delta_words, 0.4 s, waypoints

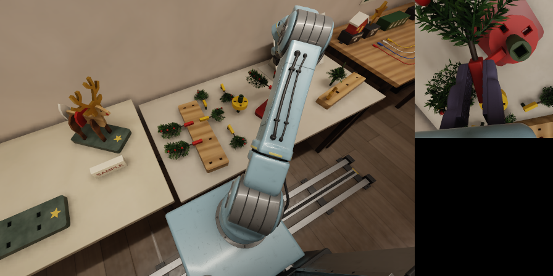R 350 559 744, 31 95 6, 28 -3 -96, 13. Base. Camera 807, 0 83 55, 100 0 0

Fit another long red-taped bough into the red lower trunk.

R right 51 down 16 away 5 ccw 18 close 13 B500500500
